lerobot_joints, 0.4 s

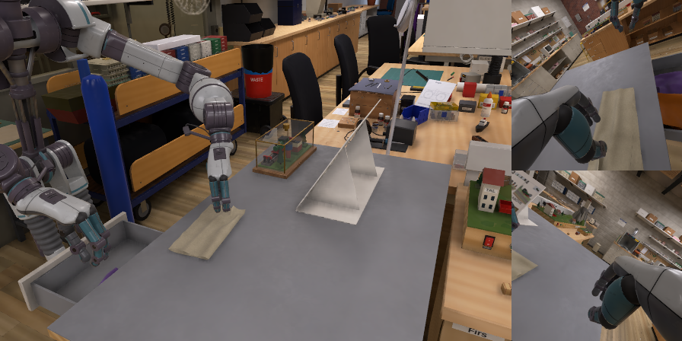R joints 68 76 -82 113 28 -38 64, 658 -397 998, 26 2 -97, 96 6 26, 24, tips 21 36 153, 30 80 155, 6 80 154. L joints 65 32 -71 87 67 -53 -5, 725 7 925, -1 0 -100, -58 82 0, 43, tips 22 -27 153, 30 -89 154, 6 -92 154. Torso joints 567. Base. Camera 1278 -839 1506, -41 80 -44, 90 44 -3
{"right_j1.pos": 67.8, "right_j2.pos": 75.8, "right_j3.pos": -81.7, "right_j4.pos": 113.1, "right_j5.pos": 28.0, "right_j6.pos": -38.0, "right_j7.pos": 63.7, "right_grip.pos": 20, "right_thumb_x.pos": 21.1, "right_thumb_y.pos": 35.9, "right_thumb_z.pos": 153.3, "right_index_x.pos": 29.7, "right_index_y.pos": 80.1, "right_index_z.pos": 154.5, "right_middle_x.pos": 5.9, "right_middle_y.pos": 79.8, "right_middle_z.pos": 153.9, "left_j1.pos": 65.4, "left_j2.pos": 31.8, "left_j3.pos": -71.0, "left_j4.pos": 86.8, "left_j5.pos": 66.9, "left_j6.pos": -52.8, "left_j7.pos": -5.0, "left_grip.pos": 36, "left_thumb_x.pos": 21.6, "left_thumb_y.pos": -27.1, "left_thumb_z.pos": 152.9, "left_index_x.pos": 29.8, "left_index_y.pos": -89.2, "left_index_z.pos": 154.4, "left_middle_x.pos": 5.7, "left_middle_y.pos": -91.5, "left_middle_z.pos": 154.5, "t1.pos": 567.5, "forward.pos": 0.0, "left.pos": 0.0, "turn_left.pos": 0.0}

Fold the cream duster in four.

{"right_j1.pos": 67.8, "right_j2.pos": 75.8, "right_j3.pos": -81.7, "right_j4.pos": 113.1, "right_j5.pos": 28.0, "right_j6.pos": -38.0, "right_j7.pos": 63.7, "right_grip.pos": 20, "right_thumb_x.pos": 21.4, "right_thumb_y.pos": 35.5, "right_thumb_z.pos": 153.2, "right_index_x.pos": 29.7, "right_index_y.pos": 80.1, "right_index_z.pos": 154.2, "right_middle_x.pos": 5.9, "right_middle_y.pos": 80.0, "right_middle_z.pos": 153.9, "left_j1.pos": 62.5, "left_j2.pos": 33.2, "left_j3.pos": -69.5, "left_j4.pos": 91.3, "left_j5.pos": 50.9, "left_j6.pos": -54.9, "left_j7.pos": 18.6, "left_grip.pos": 37, "left_thumb_x.pos": 21.6, "left_thumb_y.pos": -25.6, "left_thumb_z.pos": 153.6, "left_index_x.pos": 29.8, "left_index_y.pos": -90.4, "left_index_z.pos": 154.7, "left_middle_x.pos": 5.7, "left_middle_y.pos": -90.1, "left_middle_z.pos": 154.9, "t1.pos": 567.5, "forward.pos": 0.1, "left.pos": 0.0, "turn_left.pos": 0.0}
